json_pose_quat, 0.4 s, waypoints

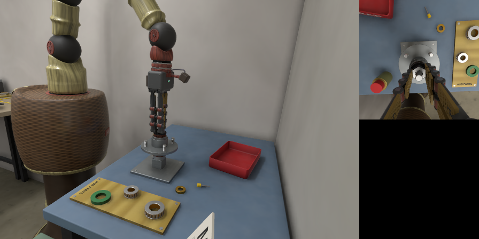R 478 -291 165, 0 0 -100, -38 -92 -1, 29. Base. Camera 522 -939 378, 3 96 -28, 100 -2 6
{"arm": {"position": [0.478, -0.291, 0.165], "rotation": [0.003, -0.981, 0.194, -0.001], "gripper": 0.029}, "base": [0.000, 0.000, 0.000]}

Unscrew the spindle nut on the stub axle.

{"arm": {"position": [0.479, -0.291, 0.167], "rotation": [0.003, -0.999, 0.040, 0.000], "gripper": 0.001}}
